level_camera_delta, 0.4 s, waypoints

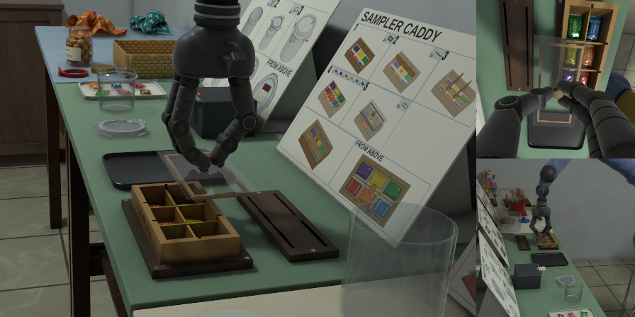R -24 300 892, -2 100 1, -94 -1 -34, 5, tips 0 -14 176, 15 11 177, -15 15 178. Camera 390, 2 32 95, 100 -6 0

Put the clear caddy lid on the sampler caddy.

R477502430500501498495t500513494i500492497m500487495
